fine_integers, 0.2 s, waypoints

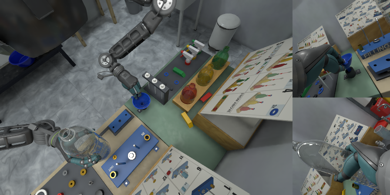R 498 -197 238, 52 85 10, 85 -52 -6, 74, tips 12 3 124, 21 92 125, 4 92 125, -12 95 121. L 411 68 78, 52 -5 -85, -85 -8 -51, 0, tips 16 -40 124, 25 -50 126, 7 -55 125, -11 -44 56. Base. Camera 697 -78 710, -34 24 -91, 73 68 -9
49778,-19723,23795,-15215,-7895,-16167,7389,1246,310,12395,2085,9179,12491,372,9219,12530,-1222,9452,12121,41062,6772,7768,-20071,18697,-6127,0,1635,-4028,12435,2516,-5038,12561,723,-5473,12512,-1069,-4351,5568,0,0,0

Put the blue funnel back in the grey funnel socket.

49806,-19739,23840,-15187,-7951,-16210,5970,1440,2674,12301,2086,7778,12492,458,8432,12519,-1214,9164,12132,41083,6780,6508,-20060,18690,-6157,0,2176,-5941,11634,2038,-3872,12041,562,-4769,12160,-1068,-4358,5570,-1,56,2
